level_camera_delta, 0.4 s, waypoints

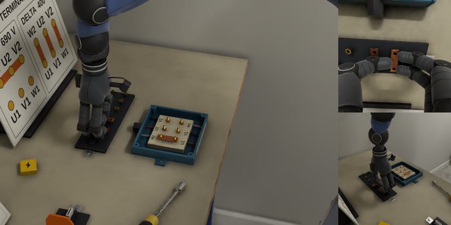R -162 899 1115, 0 100 0, -25 0 -97, 8, tips 0 -16 159, 15 14 160, -15 14 160. Base. Camera 1718, 1 60 80, 100 -2 0

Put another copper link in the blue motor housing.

R500498499500500500492t500503497i500498498m500498498 B500500500
